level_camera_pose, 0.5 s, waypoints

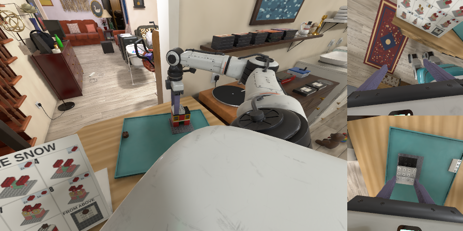R 7 408 546, 0 100 1, 21 1 -98, 62. L -301 151 -210, 0 100 0, 50 0 87, 128. Base. Head -60 40. Camera 533, 0 65 76, 100 0 0
R502602387500600501521501402062 L425538197500600500550500587128 B500500500 E500500

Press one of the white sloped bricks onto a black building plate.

R502606387500600500521500402052
